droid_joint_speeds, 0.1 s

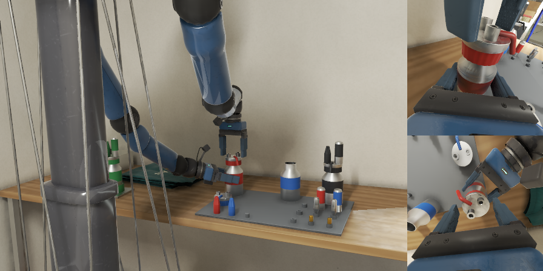R joints -19 41 54 0 -95 21, 630 -23 1011, -1 -1 -100, 3 100 -1, 78. L joints -9 24 32 104 -44 57, 633 -23 915, 58 -77 -26, -80 -60 0, 71. Torso joints 830. Base. Camera -774 -730 1338, 85 51 -16, 51 -86 -3

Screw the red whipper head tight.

[0.01, 0.01, -0.22, 0.00, 0.19, -0.36, 0.17, 0.00, -0.01, 0.01, 0.00, 0.00, 0.01, 0.36, 0.000, 0.000, 0.000, 0.00]
